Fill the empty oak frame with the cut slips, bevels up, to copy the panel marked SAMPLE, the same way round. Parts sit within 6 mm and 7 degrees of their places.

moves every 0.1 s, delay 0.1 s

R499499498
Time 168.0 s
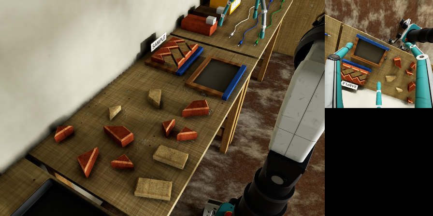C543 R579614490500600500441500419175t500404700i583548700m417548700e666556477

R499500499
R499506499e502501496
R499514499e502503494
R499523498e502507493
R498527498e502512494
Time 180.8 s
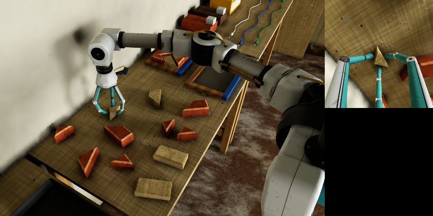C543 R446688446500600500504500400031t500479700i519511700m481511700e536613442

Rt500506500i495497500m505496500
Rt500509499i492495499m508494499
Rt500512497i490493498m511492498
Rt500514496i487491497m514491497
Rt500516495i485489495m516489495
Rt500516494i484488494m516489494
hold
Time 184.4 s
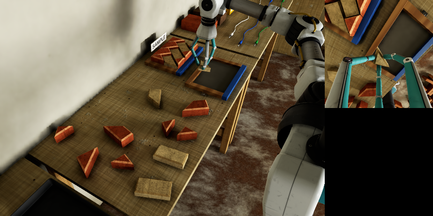C543 R550670507500600500592500461028t500481699i518511701m483510701e629610463

R558498532500482500500
R558498532500482500500
R557499531501483500500
R555503530501483500500
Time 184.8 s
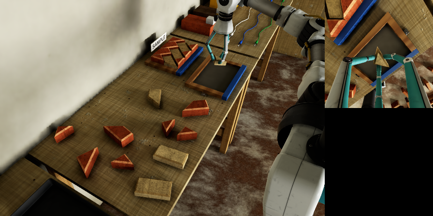C543 R570670519500600500598500481028t500481699i518511701m483510701e638611460

R551508528501484500500
R539517521501488499500
R526523514501492499500
R512524506
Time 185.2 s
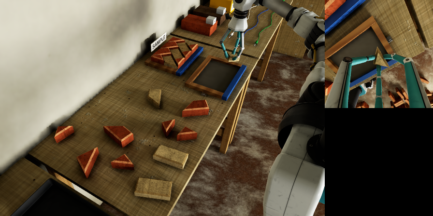C543 R586674528500600500600500498028t500481699i518511701m483510701e642612458

R505520501500498500500
R501511499
hold
hold
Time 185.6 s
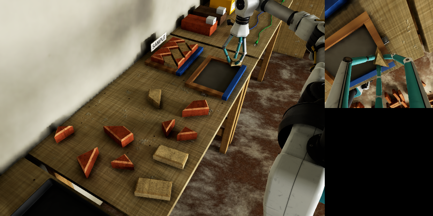C543 R588681530500600500600500500028t500481699i518511701m483510701e643613458

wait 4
R500498498
hold
R499498498
hold
hold
R499498497
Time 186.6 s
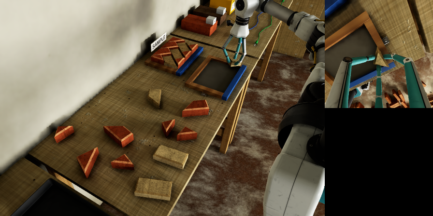C543 R588681530500600500600500500028t500481699i518511701m483510701e643613458

R499498496501501498500
R498498496501501496500
R497498496501501495500
R497499496
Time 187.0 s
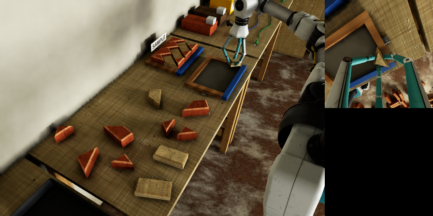C543 R587681529502600501600498500028t500481699i518511701m483510701e642613458

R499501496500500498500
R501503497
R501505498500500499500
R500505499
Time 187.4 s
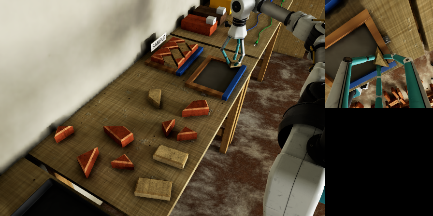C543 R587682529505600501600495500028t500481699i518511701m483510701e641613459

R500505499
R500504498
R500504498
R500503498
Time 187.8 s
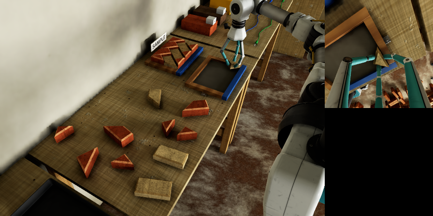C543 R587685529506600501600494499028t500481699i518511701m483510701e641614459

hold
hold
Rt500502500i496497498m503498498
Rt500503500i493496496m505497496
